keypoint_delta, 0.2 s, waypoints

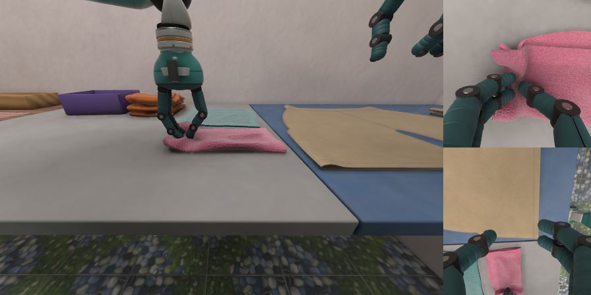R 260 -39 253, 0 100 0, 0 0 -100, 52, tips 0 -35 146, 12 34 147, -12 34 147. L -80 109 307, 0 100 0, 100 0 1, 2, tips 0 10 147, 12 -10 148, -12 -9 148. Base. Head 0 26. Camera 132, 0 43 90, 100 0 0

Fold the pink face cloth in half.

R500500501t500500500i500501500m500500500 L500503500496501499505501499t500482491i500516493m500515493 B500500500
